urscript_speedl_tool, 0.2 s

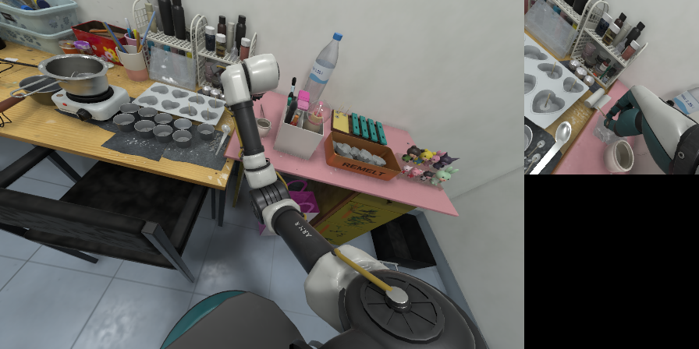R 15 345 565, -3 98 20, -2 -20 98, 0, tips 15 40 125, 17 53 126, 7 44 71, -9 41 63, -21 39 57. Base. Head -38 36. Camera 429, 17 78 61, 98 -21 0

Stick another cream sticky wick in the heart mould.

speedl(in_tool([0.031, -0.085, -0.003, -0.06, 0.38, 0.63]), a=5)
rq_move(255)
set_thumb([0.000, 0.000, 0.000])
set_index([0.000, 0.000, 0.000])
set_middle([0.000, 0.000, 0.000])
set_ring([0.000, 0.000, 0.000])
set_little([0.000, 0.000, 0.000])
set_base([0.000, 0.000, 0.00])
set_head([0.00, 0.00])
